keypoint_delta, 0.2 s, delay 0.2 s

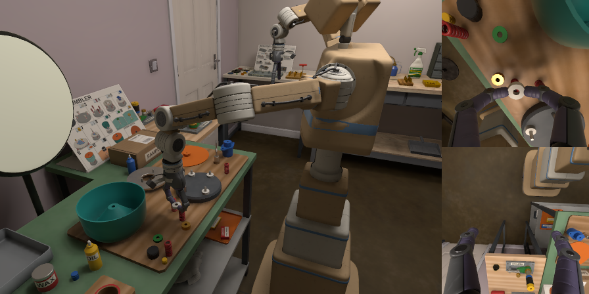R 280 339 1448, 0 100 0, -39 0 -92, 126, tips 0 -74 146, 0 74 147. L -150 576 721, 0 100 0, -66 0 76, 21, tips 0 21 130, 0 -17 130. Base. Camera 1495, -1 45 90, 100 1 0

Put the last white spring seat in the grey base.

R500500501 L507493594511501487493500511t500495498i500508497 B500500500
